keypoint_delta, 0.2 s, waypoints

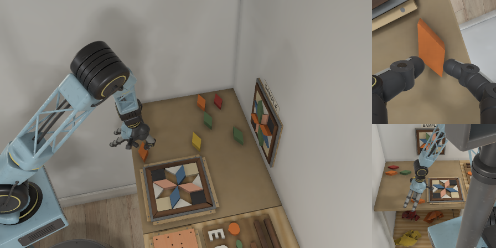R -245 1307 1014, 4 99 13, -96 0 27, 24, tips 0 -25 176, 30 122 159, 0 22 178, -30 125 157. Base. Camera 1376, -3 76 65, 100 4 0

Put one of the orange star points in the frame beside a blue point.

R500504499504500501496500503t500500500i500503496m500500500r500500500
